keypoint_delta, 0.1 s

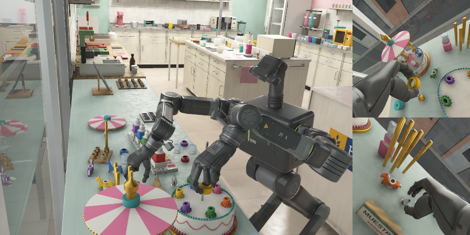R -114 677 1117, 0 100 0, -90 0 -43, 31, tips 15 24 124, 24 70 125, 6 71 125, -10 40 66, -22 39 59. L 105 496 806, 0 100 0, 85 0 53, 32, tips 16 -22 125, 24 -69 125, 7 -69 125, -10 -43 56, -22 -42 51. Base. Camera 724, 2 35 94, 100 -5 0

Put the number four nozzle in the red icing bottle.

R500522500493499497509499504t500505500i500495500m500496500r500500500l500500500 L500500500488500492513500508t501486497i499506499m500507498r500501500l500500500 B500500500
